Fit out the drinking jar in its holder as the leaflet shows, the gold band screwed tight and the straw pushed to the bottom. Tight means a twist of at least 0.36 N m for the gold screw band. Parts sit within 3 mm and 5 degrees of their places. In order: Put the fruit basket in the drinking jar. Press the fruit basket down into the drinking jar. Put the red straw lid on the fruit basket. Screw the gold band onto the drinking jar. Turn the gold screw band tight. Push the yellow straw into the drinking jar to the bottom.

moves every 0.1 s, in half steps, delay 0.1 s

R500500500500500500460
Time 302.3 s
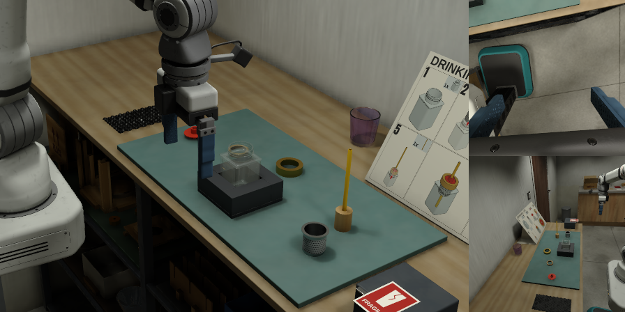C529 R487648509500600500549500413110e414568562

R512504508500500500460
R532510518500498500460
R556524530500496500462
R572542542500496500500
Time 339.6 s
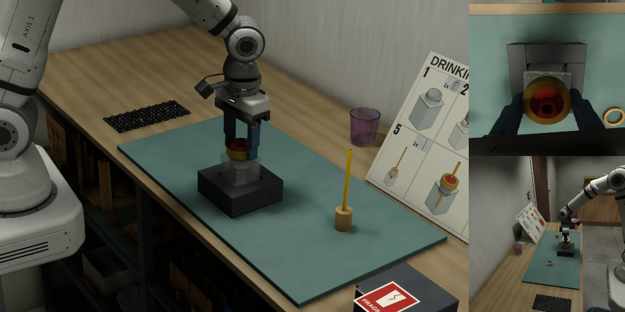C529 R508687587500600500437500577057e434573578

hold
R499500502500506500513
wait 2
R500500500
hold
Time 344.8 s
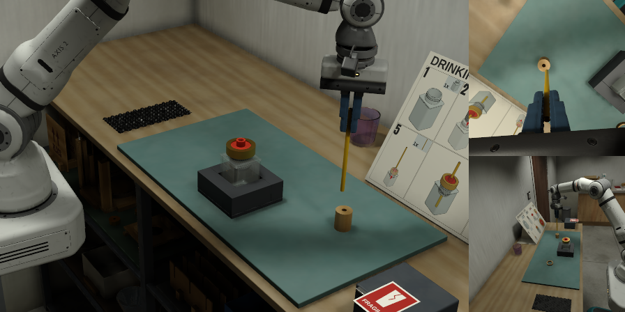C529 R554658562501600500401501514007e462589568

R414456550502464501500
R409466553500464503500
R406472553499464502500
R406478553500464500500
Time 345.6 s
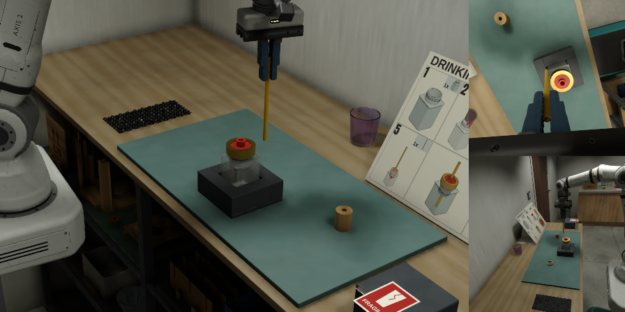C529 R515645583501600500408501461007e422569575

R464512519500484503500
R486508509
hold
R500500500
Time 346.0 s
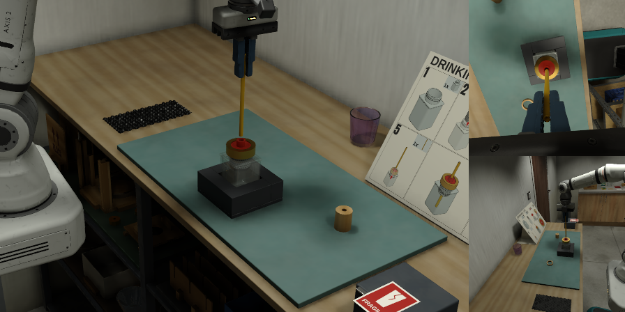C529 R508646587500600500412500453007e418568576

hold
R500502500
R500506500
R500512500
R500518500
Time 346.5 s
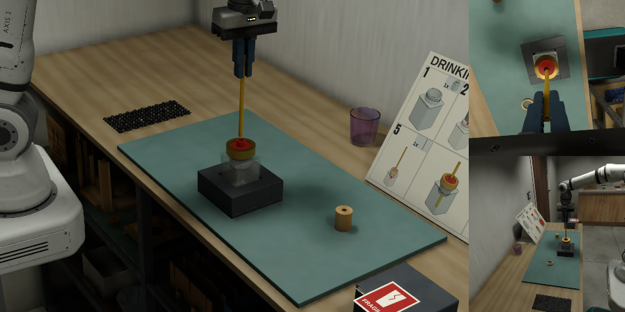C529 R508647587500600500412500453007e419568576

R500528500
R500538500
R500546500
R500550500
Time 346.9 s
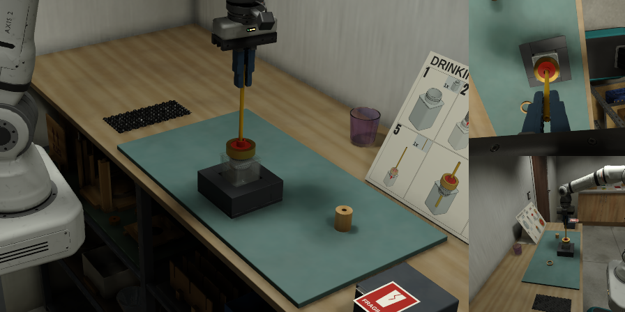C529 R508653587500600500412500453007e420568576

R500554500
R500556500
R500556500
R499558502
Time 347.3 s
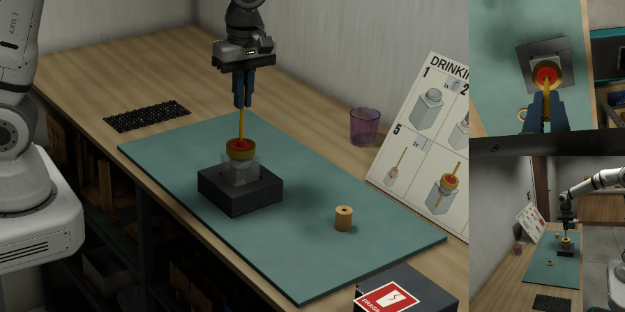C529 R508664587499600500412500453007e424569576

R497552500
R500538500
R500526500
R500520500
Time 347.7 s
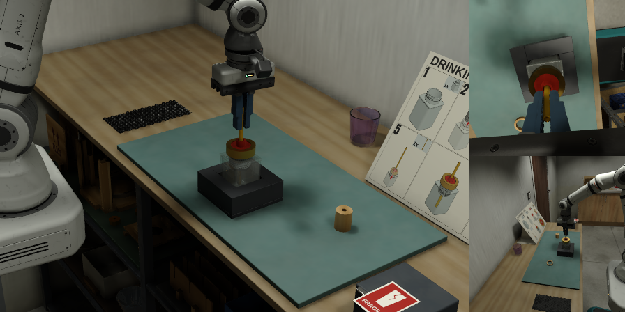C529 R508675587500600500412500453007e429571577

R500514500
R498508499
hold
hold
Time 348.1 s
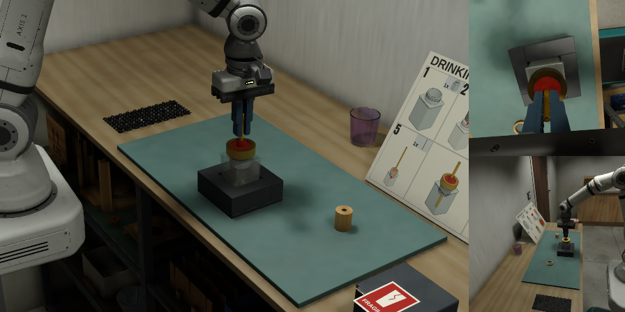C529 R508677587500600500412500453007e430571577

hold
R500502500500500500540
R500500500500500500540
R500500500500500500540
R500496500500500500540
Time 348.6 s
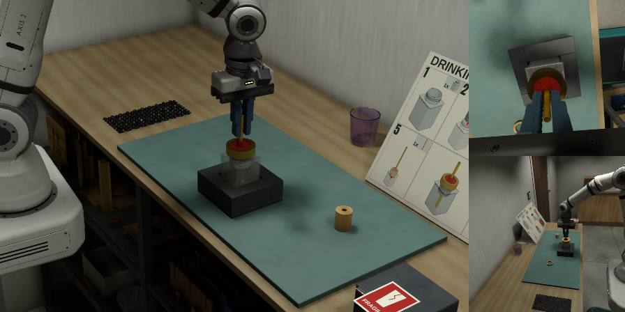C529 R508677587500600500412500453019e429571577

R500494500500500500540
R500490500500500500540
R500476500500500500538
R500456500
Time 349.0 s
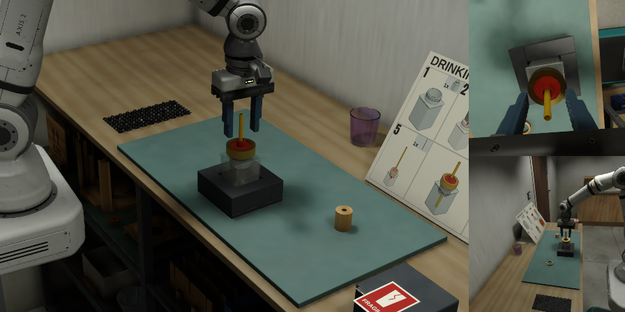C529 R508676587500600500412500453055e428571577

R497430500
R493414499
R476414497
R457424494
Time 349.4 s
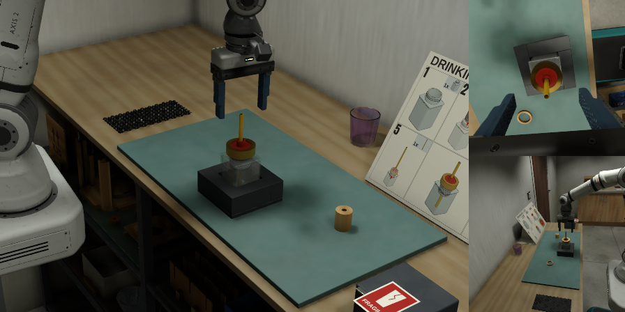C529 R508663587500600500412500453080e423569576

R454444495
R461462495
R480482499
R493494499
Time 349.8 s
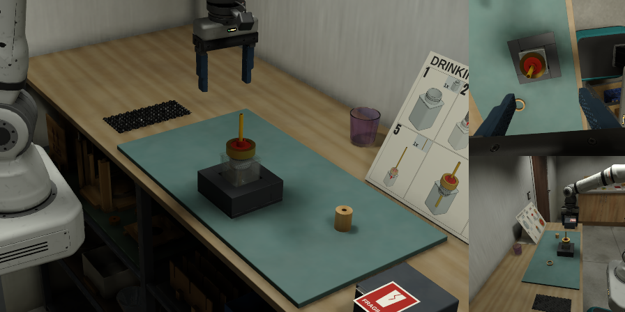C529 R499650586500600500412501453080e410567575

hold
hold
hold
hold
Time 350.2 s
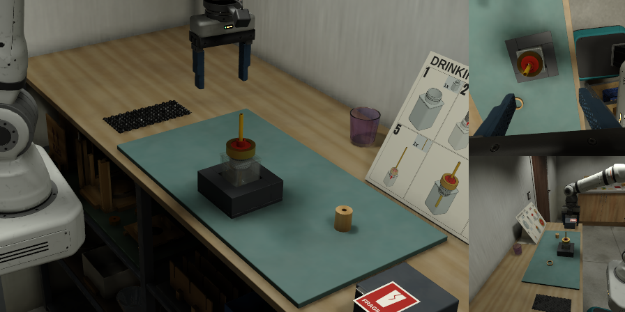C529 R498650586500600500412500453080e410567575

hold
hold
hold
hold
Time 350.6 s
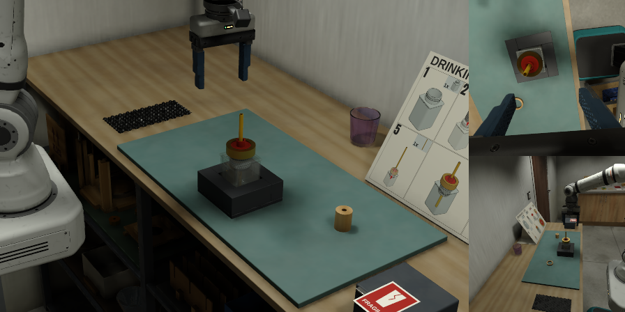C529 R498650586500600500412500453080e410567575

done
